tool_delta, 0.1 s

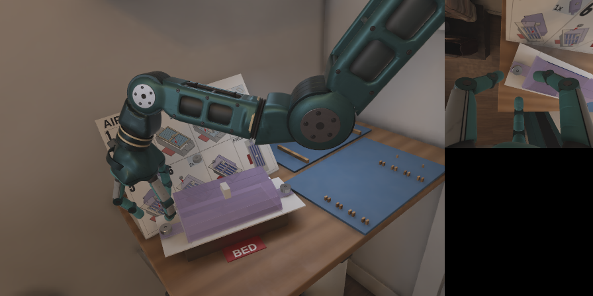R -180 394 488, 10 99 8, 97 -11 21, 60, tips 0 -39 153, 33 19 153, -33 19 152. Base. Camera 525, -6 49 87, 99 12 0

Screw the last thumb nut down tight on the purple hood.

R490523472519509501510t500496500i505503500m496503500 B500500500
